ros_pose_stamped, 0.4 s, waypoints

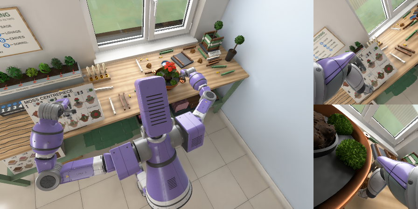R 615 -539 830, -2 -6 -100, 96 -28 0, 33, tips 15 14 124, 15 79 125, 7 44 75, -10 40 66. L 422 370 1134, 0 0 -100, -99 15 0, 33, tips 15 -14 124, 15 -80 125, 7 -44 74, -10 -40 66. Base. Camera -145 194 1947, 45 -30 -84, -43 -90 9
right_pose: {position: {x: 0.6146, y: -0.5393, z: 0.8303}, orientation: {x: 0.799, y: 0.600, z: -0.028, w: 0.018}}
right_gripper: {position: 0.0329}
right_thumb: {thumb_x: 0.0152, thumb_y: 0.0136, thumb_z: 0.1243}
right_index: {index_x: 0.0150, index_y: 0.0794, index_z: 0.1251}
right_middle: {middle_x: 0.0065, middle_y: 0.0435, middle_z: 0.0745}
right_ring: {ring_x: -0.0100, ring_y: 0.0403, ring_z: 0.0658}
left_pose: {position: {x: 0.4222, y: 0.3699, z: 1.1338}, orientation: {x: -0.651, y: 0.759, z: 0.001, w: 0.002}}
left_gripper: {position: 0.0329}
left_thumb: {thumb_x: 0.0148, thumb_y: -0.0138, thumb_z: 0.1241}
left_index: {index_x: 0.0147, index_y: -0.0798, index_z: 0.1254}
left_middle: {middle_x: 0.0066, middle_y: -0.0437, middle_z: 0.0744}
left_ring: {ring_x: -0.0099, ring_y: -0.0404, ring_z: 0.0659}
base: {forward: 0.0000, left: 0.0000, turn_left: 0.000}

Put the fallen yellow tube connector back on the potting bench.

right_pose: {position: {x: 0.6146, y: -0.5403, z: 0.8273}, orientation: {x: 0.799, y: 0.600, z: -0.028, w: 0.019}}
right_gripper: {position: 0.0286}
right_thumb: {thumb_x: 0.0152, thumb_y: 0.0186, thumb_z: 0.1243}
right_index: {index_x: 0.0150, index_y: 0.0744, index_z: 0.1251}
right_middle: {middle_x: 0.0066, middle_y: 0.0436, middle_z: 0.0737}
right_ring: {ring_x: -0.0100, ring_y: 0.0401, ring_z: 0.0654}
left_pose: {position: {x: 0.4221, y: 0.3699, z: 1.1337}, orientation: {x: -0.651, y: 0.759, z: 0.001, w: 0.002}}
left_gripper: {position: 0.0331}
left_thumb: {thumb_x: 0.0149, thumb_y: -0.0137, thumb_z: 0.1242}
left_index: {index_x: 0.0147, index_y: -0.0799, index_z: 0.1254}
left_middle: {middle_x: 0.0066, middle_y: -0.0437, middle_z: 0.0737}
left_ring: {ring_x: -0.0099, ring_y: -0.0402, ring_z: 0.0654}
base: {forward: 0.0000, left: 0.0004, turn_left: -0.001}
